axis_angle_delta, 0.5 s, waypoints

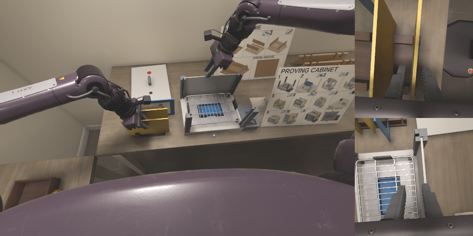R 594 -187 240, 6 34 -94, 100 -1 6, 25. L 426 104 129, 3 -31 -95, -100 1 -4, 25. Base. Head -6 60. Camera 124 -7 687, 49 -5 -87, -10 -100 0

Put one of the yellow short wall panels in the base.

right position: 0.0 0.1 0.0
left position: 0.0 0.0 0.0; rotation: -0.74 -0.65 0.16 0.1; gripper: 0.0
base: 0.0 0.1 0.0
head: 0.4 -0.2
